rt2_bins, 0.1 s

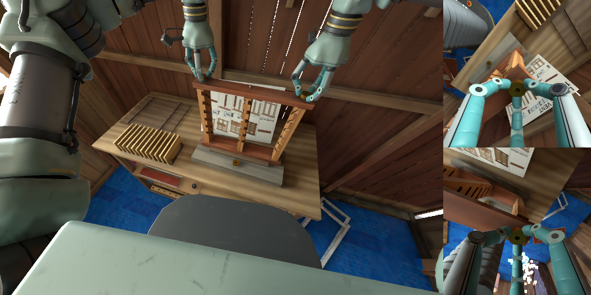R 538 -176 413, -1 0 -100, -27 -96 0, 23, tips 0 -19 146, 18 8 146, -17 11 146. L 592 161 413, 0 0 -100, 39 92 -1, 24, tips 0 20 146, 16 -11 146, -17 -10 146. Base. Camera 102 12 668, 60 10 -80, 16 -99 0

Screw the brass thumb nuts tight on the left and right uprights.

0 128 128 128 127 128 86 240 128 128 128 128 129 128 128 128 128 128 128 128 128 128 86 239 128 128 128 128 128 128 128 128 128 128 128 128
